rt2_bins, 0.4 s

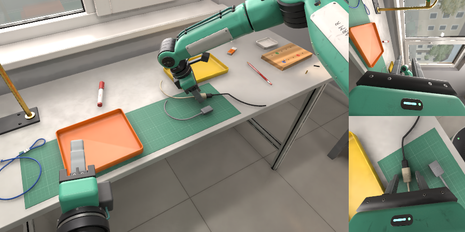R 412 -698 17, -48 -13 -87, -28 96 1, 48. L 609 -243 243, 46 -89 -5, -16 -14 98, 28. Camera 403 -27 588, 10 -69 -72, -99 -14 -1

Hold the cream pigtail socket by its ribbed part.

0 127 128 172 128 128 128 145 128 128 128 128 128 128 191
